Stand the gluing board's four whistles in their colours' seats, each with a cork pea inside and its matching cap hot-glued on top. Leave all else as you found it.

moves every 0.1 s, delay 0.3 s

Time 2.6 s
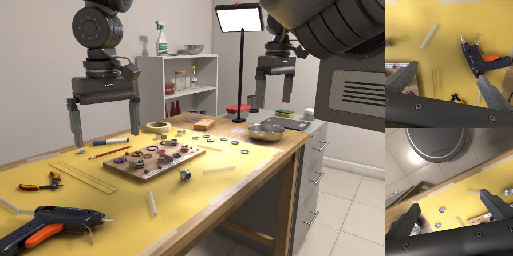C516 R557538442500600500425500434110e583446493 L458546387500600500425500434110e476441339

hold
R500498500 L500498500
R500492500e500492500 L500492500e500492500
R500484500e500484500 L500484500e500484500
R501476500e501477500 L500476500e501477500
R501473500e502475500 L501472500e502475499
R501475500e501476500 L501474500e501476499
R500477500e500477500 L501476500e500477500
R500477500e500477500 L500477500e500477500
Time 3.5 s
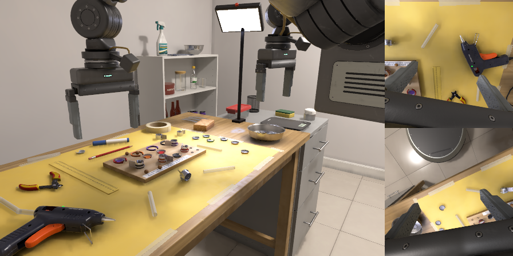C516 R556532442500600500425500434110e583441493 L458541387500600500425500434110e476436339

R500478500e500477500 L500478500e500478500
R500478500e500478500 L500478500e500478500
R501478500e500478500 L501479500e500479500
R501479500e500479500 L500479500e500479500
R500482500e499481500 L500482500e499481501
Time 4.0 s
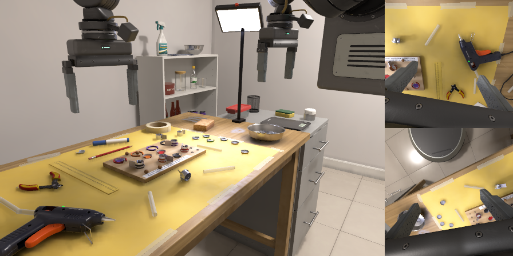C516 R556520442500600500425500434110e584429493 L458528387500600500425500434110e477424338

R500488500e497486501 L500487500e497484502
hold
hold
R500500500
hold
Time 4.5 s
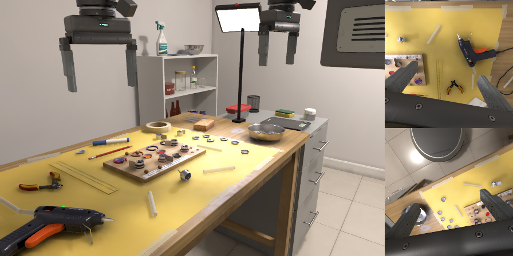C516 R557511442500600500425500434110e583419493 L458519387500600500425500434110e476414339

hold
hold
L500500500
L498500499501500500500
L497500496502501500500
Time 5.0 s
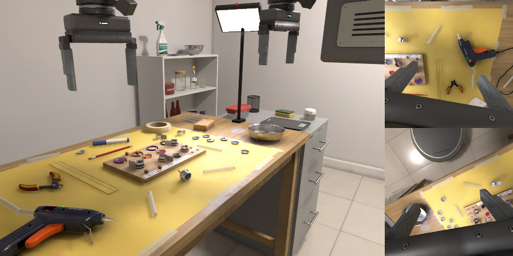C516 R557511442500600500425500434110e583419493 L458519387500600500425500434110e476414339

L495500493503502500500
L494501490504502500500
L492503488505503499500
L491505487507504499500
L491507487508505499500
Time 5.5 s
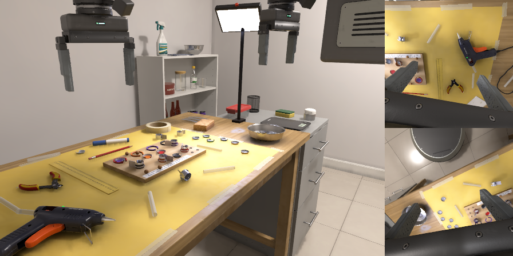C516 R556511442500600500425500434110e583419493 L457519386500600502424502435110e476415336

L493510487509506499500
L495514488510507499500
L497518491512509499500
L499523495513511499500e503543468
L503527502514513499500e502551472
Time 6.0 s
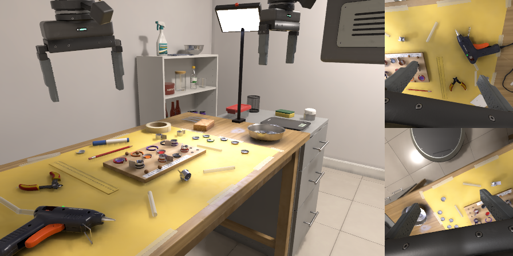C516 R556511442500600500425500434110e583419493 L453522379502599514419510442110e478423321

L506532510515515500500e501557478
L510534520516517501500e500559485
L515535531518520502500e499565494
L520534543519522503500
L525532556520525505500
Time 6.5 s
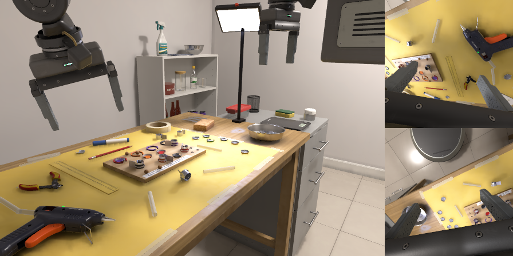C516 R557511441500600500425500434110e583419493 L453534378509593536410522463110e480445306

L529528567521528507500e493566527
L533520577523530509500e491560539
L538512586524532511500e489553551
L543506590523532512500e489547562
L549501591522532512500e489538571
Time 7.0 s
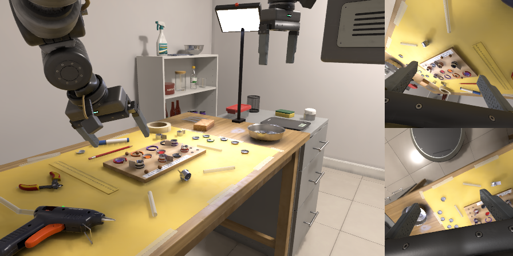C516 R557510441500600500425500434110e583419493 L463551401522578558403521509110e478479309

L555497587518531511500e491527576
L559497578513529510500e492515580
L559498567507526508500e495503581
L558501556501523506500e498494581
L554503545495521507500e501483581
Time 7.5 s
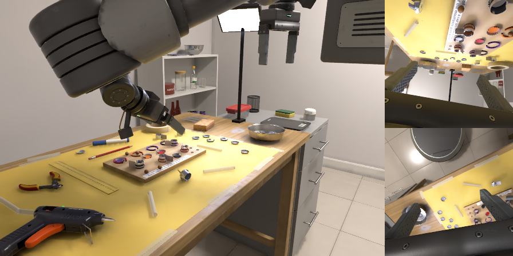C516 R556511442500600500425500434110e583419493 L484554446544561566422489562110e472501341

L546506535491519509500e504475578
L536505528489517512500e508467574
L525505522489515514500e511461568
L514502518490514517500e515458562
L503500514490511518500e518459556
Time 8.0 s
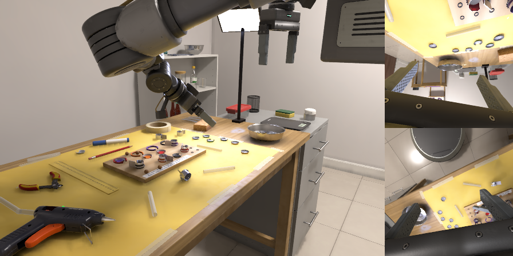C516 R556511442500600500425500434110e583419493 L511555473559567544455482588110e470496381

L494497512490509519500e521458549
L486495510490506520500e522456544
L480493508491503520500e522458535
L476490506492501520500e522462529
L473488505494499518500e519466523
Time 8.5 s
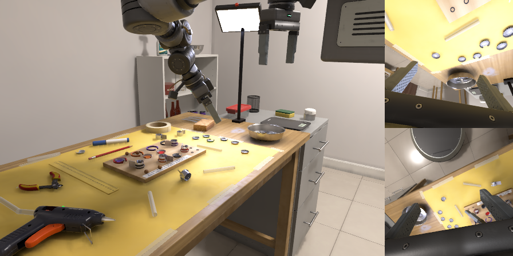C516 R557510442500600500425500434110e583419493 L517556482545587518480491597110e477477411

L473487504495498516500e519470518
L474486503495497514500e515474515
L478488502496497512500e514482512
L482488503497497510500e510484508
L487491502498497507500e508488506
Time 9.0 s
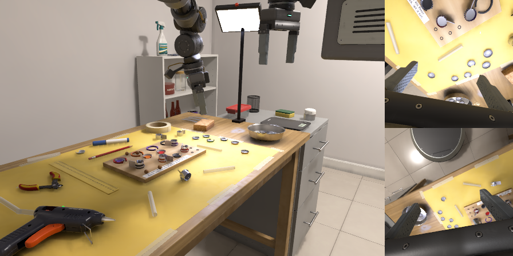C516 R557510442500600500425500434110e582418493 L505551485516599505483498598110e487458426

L492494501499498504500e506491504
Le502495501
L500499500500500501500
hold
hold
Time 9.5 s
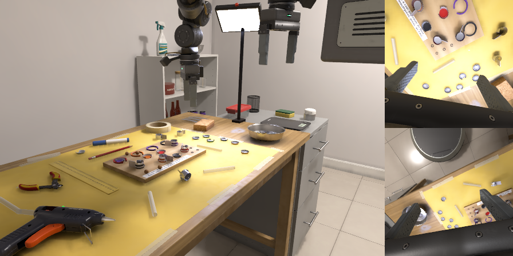C516 R557510442500600500425500434110e583419493 L496546486501600500478500598110e492451430

L500500500
B500500502
B500500512
B500500527
L499500498 B500500543
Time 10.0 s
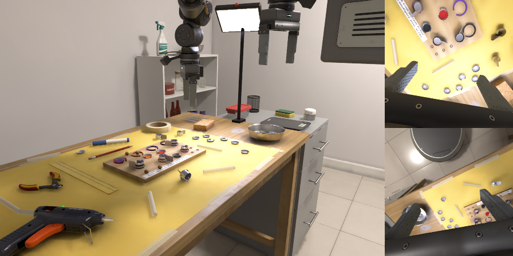C516 R557510442500600500425500434110e583419493 L496546486500600500478500598110e492450430

R498500498 L498500497 B500500556
B500500565
B500500569
B500500571
L501499500 B500500568
